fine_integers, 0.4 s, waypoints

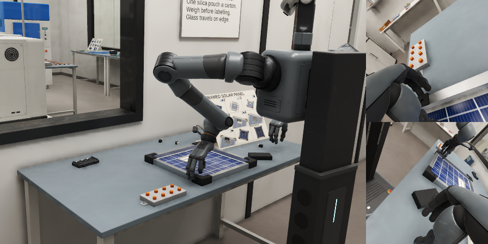R 393 -323 75, 0 0 -100, -9 100 0, 39, tips 17 19 124, 26 75 125, 6 74 125, -13 40 66. L 307 257 34, 0 0 -100, 41 -91 0, 56, tips 16 -11 124, 27 -83 125, 6 -83 124, -13 -40 66. Base. Camera -882 1161 620, 80 -55 -24, -56 -83 4
39340,-32294,7523,-1419,31367,-40,3923,1723,1874,12390,2604,7459,12529,560,7434,12468,-1309,4004,6643,30703,25739,3401,30713,6606,14,5551,1624,-1055,12386,2681,-8258,12478,560,-8254,12436,-1313,-4044,6647,0,0,0

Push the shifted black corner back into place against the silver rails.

39342,-32304,7517,-1419,31367,-37,3930,1715,1886,12390,2591,7466,12526,560,7439,12464,-1324,4003,6654,30816,25387,3392,30707,6618,20,5563,1633,-1062,12388,2650,-8278,12478,560,-8225,12434,-1315,-4046,6654,-1,0,-3
